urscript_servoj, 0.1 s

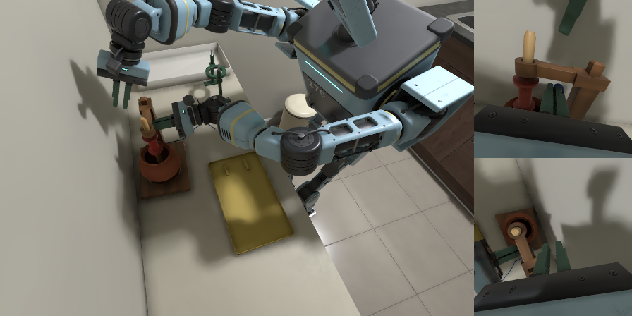R joints 136 13 -90 43 88 -81 -44, 744 -160 318, 43 6 -90, 87 -27 40, 12. L joints 114 -6 -101 71 -1 -64 -80, 690 -148 209, 97 -23 -10, -23 -97 0, 3. Torso joints 377. Base. Camera 716 418 765, -30 -49 -82, -88 48 3
servoj([2.3718, 0.2313, -1.5656, 0.7565, 1.5378, -1.4132, -0.7705]) # right
rq_move(226) # right
servoj([1.9813, -0.1083, -1.7570, 1.2351, -0.0238, -1.1163, -1.3978]) # left
rq_move(249) # left
set_torso([0.377])
set_base([0.000, 0.000, 0.0000])

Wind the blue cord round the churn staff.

servoj([2.3721, 0.1582, -1.5363, 0.7145, 1.5172, -1.3726, -0.7362]) # right
servoj([2.0290, -0.0616, -1.6937, 1.3940, 0.1639, -1.2552, -1.5117]) # left
rq_move(255) # left
